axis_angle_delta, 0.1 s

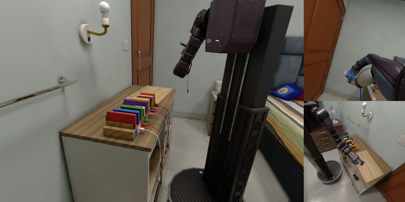R -44 -625 1143, 13 -70 -70, -54 -64 55, 11, tips 12 27 105, 19 50 106, 5 51 105, -9 36 47, -18 35 43. Base. Camera 593 664 1214, -26 -90 -34, -96 27 3

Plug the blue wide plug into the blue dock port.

position: 0.4 1.0 -5.5; rotation: 0.91 -0.29 -0.29 6.9; gripper: 0.0; thumb: 0.3 2.3 -0.9; index: -0.2 -1.4 -0.6; middle: 0.0 -0.9 -0.4; ring: 0.0 0.0 0.0; little: 0.0 0.0 0.0
base: 0.0 0.0 0.0
